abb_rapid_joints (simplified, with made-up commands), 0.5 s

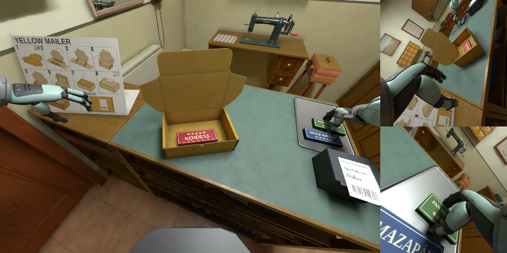R joints 49 95 -55 85 85 -48 56, 535 -568 16, 1 0 -100, 91 -41 1, 51, tips 13 6 105, 17 70 106, 3 70 105. L joints 11 89 22 123 128 -72 -2, 430 303 192, 24 -5 -97, -55 82 -17, 52, tips 12 -7 105, 18 -71 105, 4 -72 105. Torso joints 196. Base. Head 0 40. Camera 172 0 451, 63 0 -77, 0 -100 0
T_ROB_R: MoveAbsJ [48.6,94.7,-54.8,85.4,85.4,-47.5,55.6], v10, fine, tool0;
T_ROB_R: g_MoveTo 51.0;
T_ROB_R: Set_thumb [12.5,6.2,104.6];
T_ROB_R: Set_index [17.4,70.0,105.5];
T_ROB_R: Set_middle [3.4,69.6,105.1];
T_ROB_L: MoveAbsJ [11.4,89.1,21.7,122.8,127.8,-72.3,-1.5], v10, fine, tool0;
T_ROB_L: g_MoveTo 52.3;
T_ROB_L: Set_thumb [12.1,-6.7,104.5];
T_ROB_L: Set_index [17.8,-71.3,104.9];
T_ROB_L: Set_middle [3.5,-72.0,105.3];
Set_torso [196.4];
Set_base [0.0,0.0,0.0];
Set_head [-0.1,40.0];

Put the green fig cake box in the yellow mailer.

T_ROB_R: MoveAbsJ [48.9,95.0,-54.7,85.4,86.3,-48.3,55.3], v10, fine, tool0;
T_ROB_R: g_MoveTo 32.7;
T_ROB_R: Set_thumb [12.8,19.8,103.4];
T_ROB_R: Set_index [17.5,61.0,104.8];
T_ROB_R: Set_middle [3.4,64.5,104.7];
T_ROB_L: MoveAbsJ [11.5,89.1,21.7,122.8,127.8,-72.3,-1.5], v10, fine, tool0;
T_ROB_L: g_MoveTo 52.8;
T_ROB_L: Set_thumb [12.2,-6.5,104.5];
T_ROB_L: Set_index [17.7,-71.8,104.9];
T_ROB_L: Set_middle [3.6,-72.4,105.3];
Set_base [-0.1,0.0,0.0];
Set_head [0.0,39.9];
